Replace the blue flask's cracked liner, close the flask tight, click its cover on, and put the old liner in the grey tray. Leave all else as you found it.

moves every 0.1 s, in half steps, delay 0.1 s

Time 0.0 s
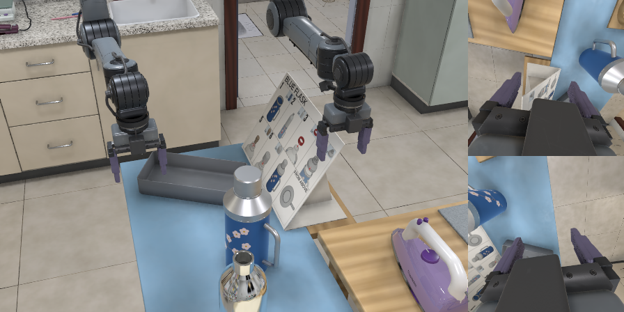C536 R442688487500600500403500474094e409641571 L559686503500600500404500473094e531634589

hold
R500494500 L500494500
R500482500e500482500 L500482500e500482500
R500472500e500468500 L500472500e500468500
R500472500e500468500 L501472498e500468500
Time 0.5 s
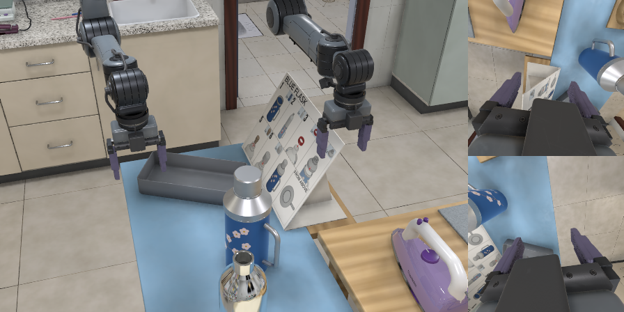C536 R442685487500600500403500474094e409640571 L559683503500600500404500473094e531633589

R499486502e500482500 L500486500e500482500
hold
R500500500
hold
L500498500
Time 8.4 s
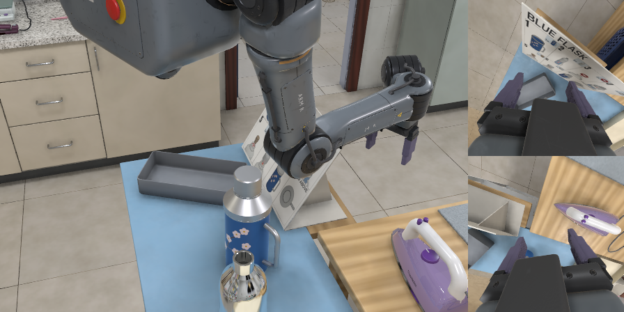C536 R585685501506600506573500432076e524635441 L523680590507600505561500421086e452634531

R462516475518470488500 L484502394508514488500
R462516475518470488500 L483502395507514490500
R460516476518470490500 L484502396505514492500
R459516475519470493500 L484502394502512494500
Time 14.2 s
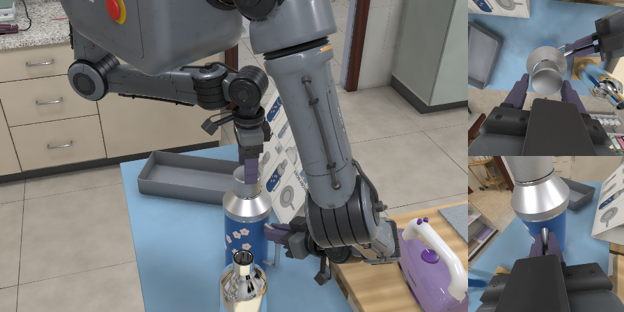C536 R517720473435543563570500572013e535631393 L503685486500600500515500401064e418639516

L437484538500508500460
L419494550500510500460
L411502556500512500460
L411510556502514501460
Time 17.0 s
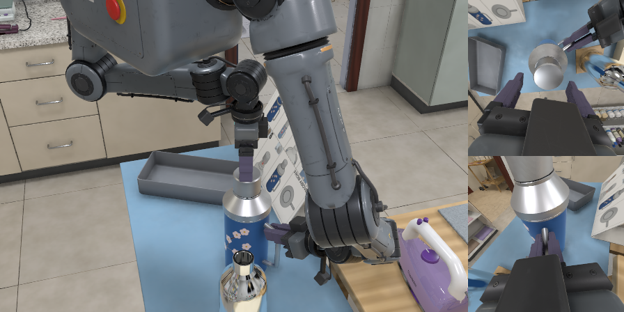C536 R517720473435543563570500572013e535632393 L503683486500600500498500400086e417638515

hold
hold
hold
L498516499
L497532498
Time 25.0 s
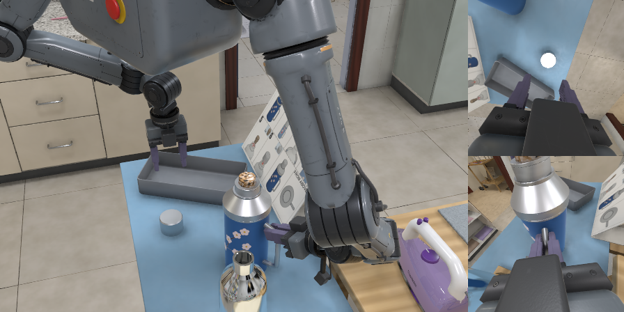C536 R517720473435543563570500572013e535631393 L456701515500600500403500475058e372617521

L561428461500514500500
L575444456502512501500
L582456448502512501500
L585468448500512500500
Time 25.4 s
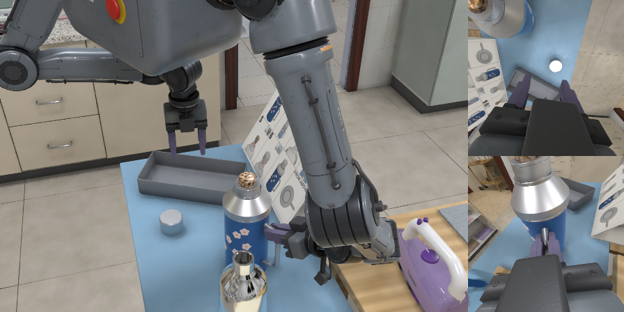C536 R517720473435543563570500572013e535631393 L470686506500600501401500485058e381624502

L587480444499512502500
L588490446499514502500
L587496444498514499500
L580502447498512499500
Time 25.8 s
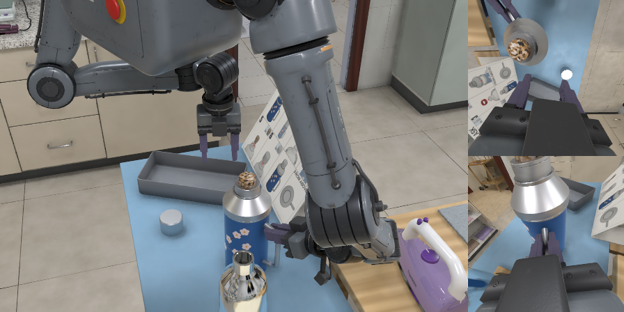C536 R517720473435543563570500572013e535631393 L492683493500600500400500496058e405635498

L570510455500510500500
L548524471500508500500
L523538487
L509540494498502499500
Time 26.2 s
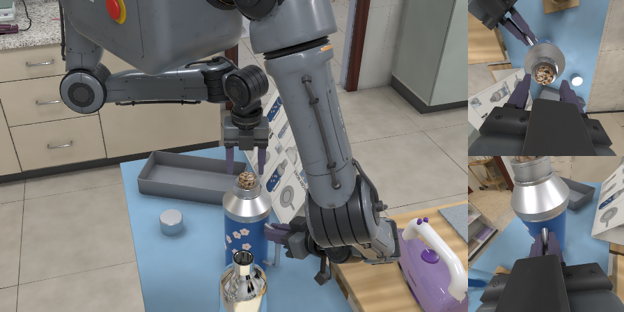C536 R517720473435543563570500572013e535631393 L503688486499600500400499502058e418638502

L501532498
L500516500
hold
L498500499
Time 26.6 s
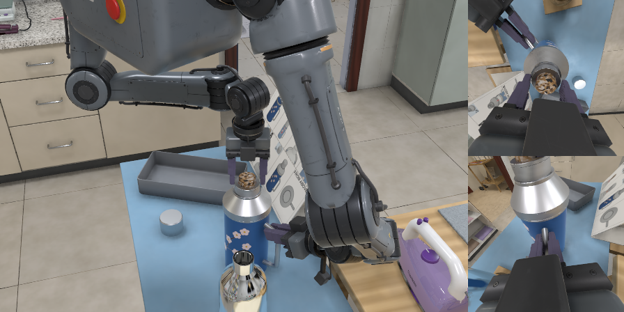C536 R517720473435543563570500572013e535631393 L503692486500600500400500503058e419638505

L498500499500500500465
hold
hold
hold
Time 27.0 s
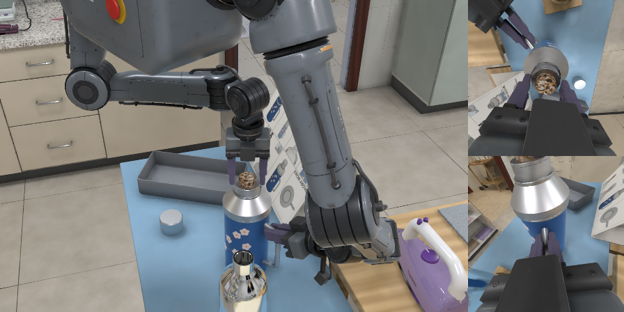C536 R517720473435543563570500572013e535631393 L503692486500600500400500503058e418638505

hold
hold
hold
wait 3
L499482502
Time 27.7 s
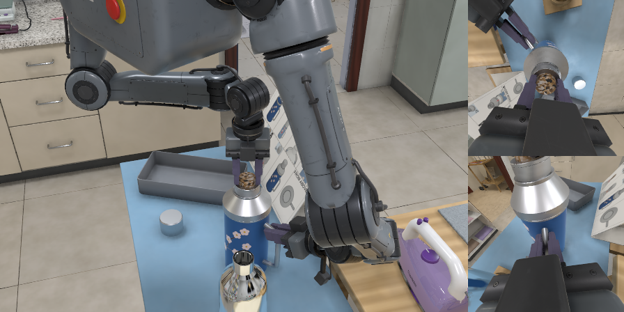C536 R517720473435543563570500572013e535631393 L503692485500600500400500503037e418638505

L499464502500502500500
L496452502500504500500
L490450508500506500500
L467464524502508501500
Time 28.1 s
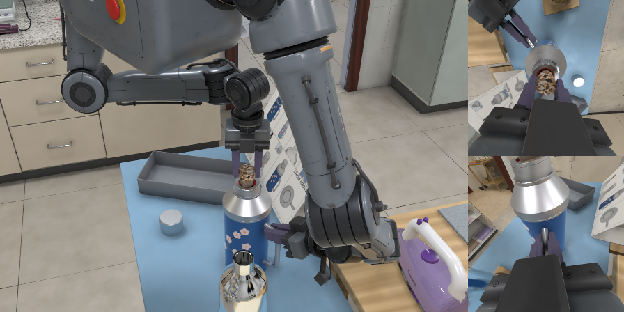C536 R517720473435543563570500572013e535631393 L503685486500600500400500504037e417638499

L443482539502508501500
L425494552500510500500
L417500558500512500500
L414504561502512501500
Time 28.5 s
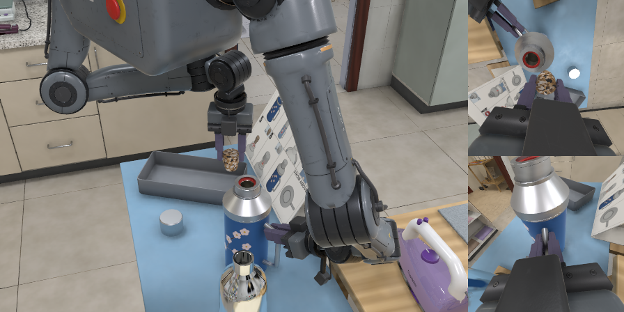C536 R517720473435543563570500572013e535631393 L491680494500600500401500511037e406634494

L414506561502510501500
L416510559500510500500
L416516559500512500500
L416522559500512500500
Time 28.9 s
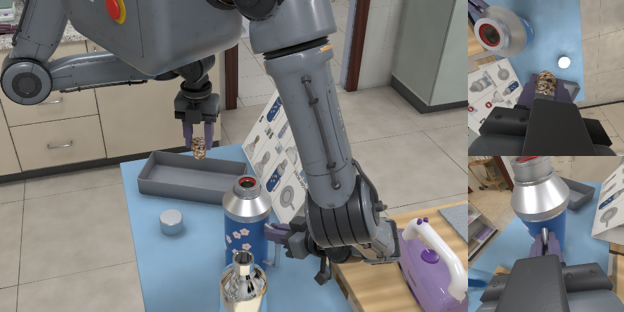C536 R517720473435543563570500572013e535631393 L472681507500600499402500519037e388626490

L418526559502510501500
L421534555503510499500
L422542557501512498500
L427554553500512500500
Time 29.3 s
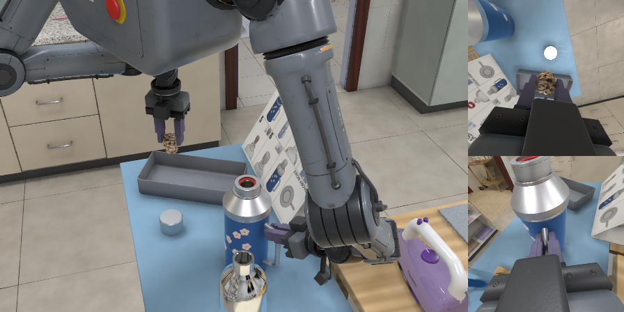C536 R517720473435543563570500572013e535631393 L454687520500600500404500528037e378616483

L437566545500510500500
L445578543502512501500
L458588527500512500500e455486595
L472596520500512500500e481500576
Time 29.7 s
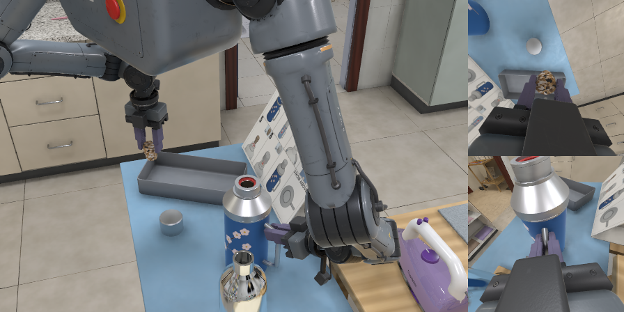C536 R517720473435543563570500572013e535631393 L440702530500600500407500536037e370612493

L482600512501510498500e502512559
L491602506501510498500e517522547
L497602501500512500500e531532537
L502600501500512500500e540538531
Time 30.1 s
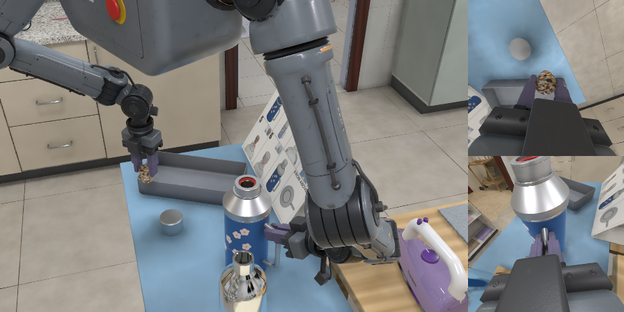C536 R517720473435543563570500572013e535631393 L435724533500600500410500544037e370615507

L500596500500510500500e544538524
L501576498500508500500e539530516
L501552498503506499500e529520510
L500526500
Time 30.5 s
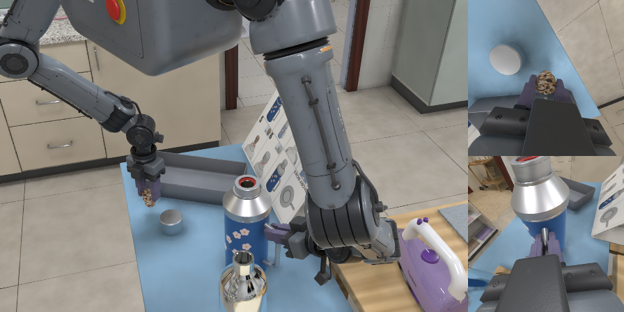C536 R517720473435543563570500572013e535631393 L436745533500600499414500551037e379623513

L498506499500500500500
hold
L500500500
hold
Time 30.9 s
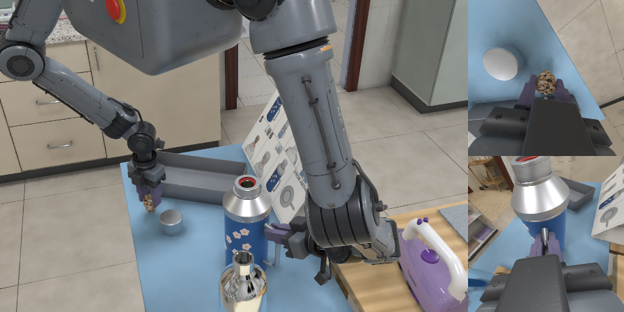C536 R517720473435543563570500572013e535631393 L435748533500600500415500552037e381624513

L500502500
L498512499
L500524500
L500524500
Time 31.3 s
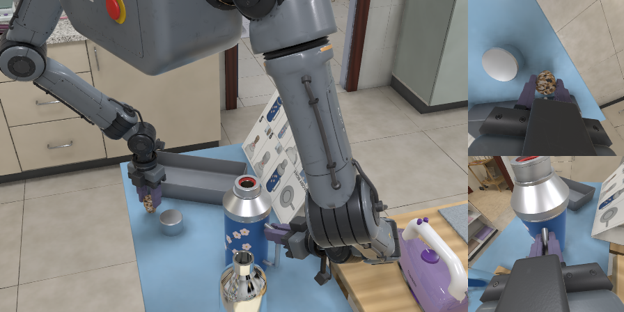C536 R517720473435543563570500572013e535631393 L435750533500600500415500552037e383626514

L500516500500500500516
L500508500
hold
hold
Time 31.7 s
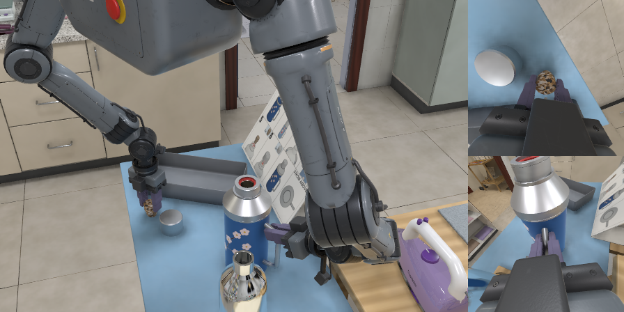C536 R517720473435543563570500572013e535631393 L436753533500600500415500552037e384626514

hold
hold
hold
hold
L500476500500508500500
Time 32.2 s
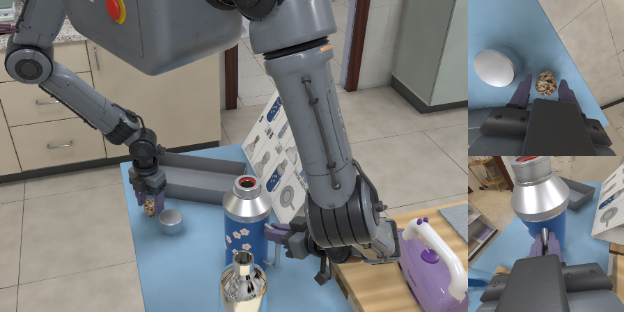C536 R517720473435543563570500572013e535631393 L436753533500600500415500552053e384627514

L500450500500514500500
L497426501500522500500e450464510
L497410501500530500522e445456514
L497400501500534500500e444452523
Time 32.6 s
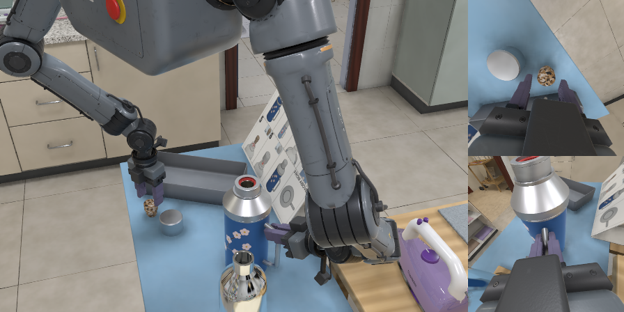C536 R517720473435543563570500572013e535631393 L436743533500600500420500560053e378622516

L501398498500534500500e451452528
L506398494499534502500e461456527
L514398490499534502500e471464522
L525404483500536500500e484478513
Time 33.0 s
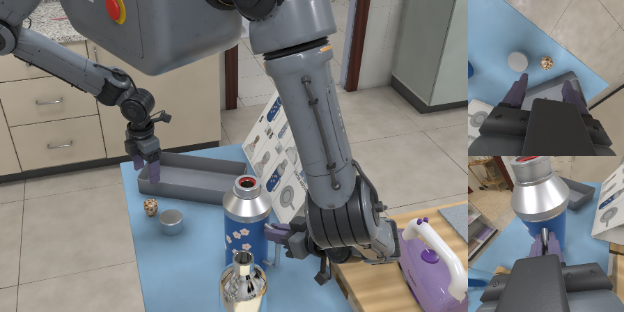C536 R517720473435543563570500572013e535631393 L437718532500600500441500581075e365609522

L538412472500536500500
L553422463499534502500
L562434457499534502500
L559452457500530500500
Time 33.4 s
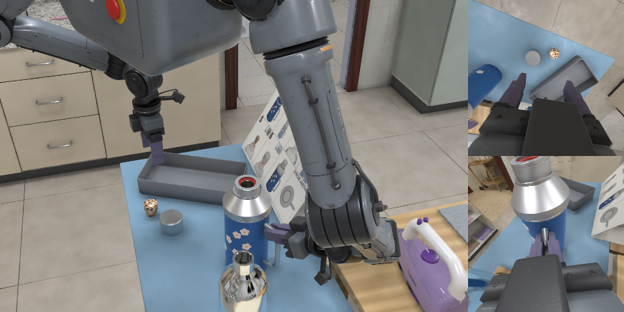C536 R517720473435543563570500572013e535631393 L444701527500600500461500592075e366611522

L553466463500526500500
L555472464499524502500e590560344
L567476453499526502500e591540354
L576476442499532502500e572526416
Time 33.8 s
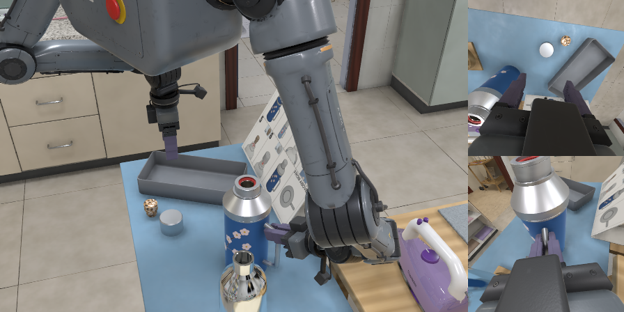C536 R517720473435543563570500572013e535631393 L457692519501600501482500598075e381623500

L582478444500534500500e559526472
L582484441500534500500e563528491
L584490441500534500500e571530494
L584494441500534500500
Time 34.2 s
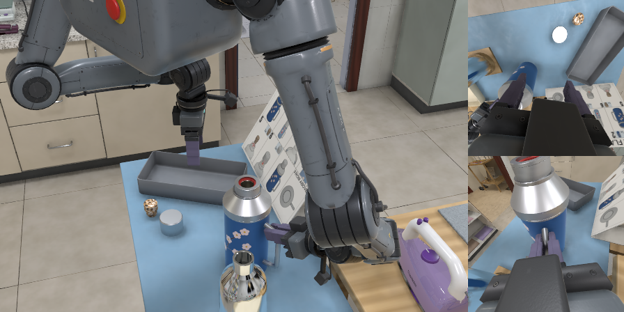C536 R517720473435543563570500572013e535631393 L474687506500600500507500600075e396629489

L584496441500534500500
L582500441500534500500
L576506447500530500500
L563512455498526499500
